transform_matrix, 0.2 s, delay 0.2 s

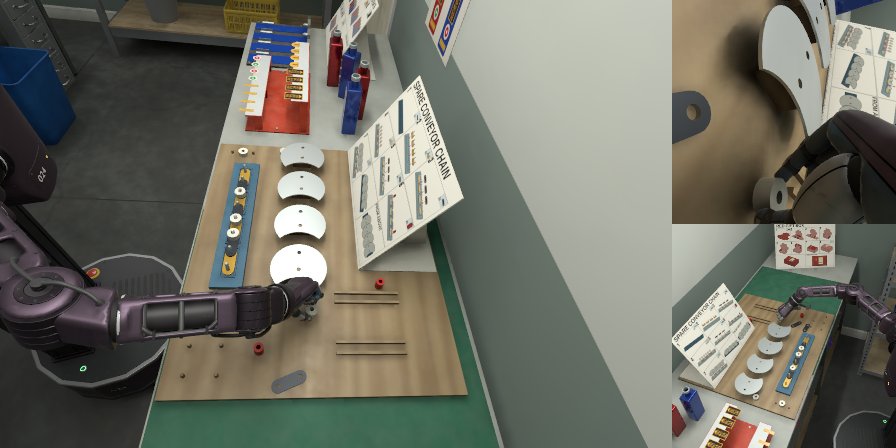R 610 -435 855, 43 -26 -87, 52 85 0, 13, tips 12 21 104, 13 57 106, 5 37 57, -8 35 51, -18 33 46. Base. Camera 500 -714 1527, 27 56 -78, 95 -31 11
matrix: -0.739 0.523 0.425 0.610 0.451 0.852 -0.265 -0.435 -0.501 -0.004 -0.865 0.855; gripper: 0.013; thumb: 0.012 0.021 0.104; index: 0.013 0.057 0.106; middle: 0.005 0.037 0.057; ring: -0.008 0.035 0.051; little: -0.018 0.033 0.046
base: 0.000 0.000 0.000

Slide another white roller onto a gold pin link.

matrix: -0.736 0.530 0.422 0.606 0.457 0.848 -0.268 -0.430 -0.500 -0.004 -0.866 0.899; gripper: 0.000; thumb: 0.013 0.027 0.103; index: 0.013 0.050 0.105; ring: -0.009 0.035 0.051
